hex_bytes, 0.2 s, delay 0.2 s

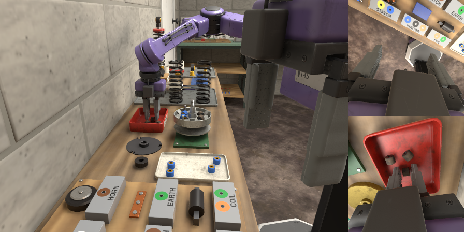R -77 323 780, 0 100 0, -99 0 13, 23. L 104 111 210, 0 100 0, -18 1 98, 94. Base. Camera 352, 0 38 92, 100 1 0

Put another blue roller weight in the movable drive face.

802801743800800800B3A800800800800800800000800800800
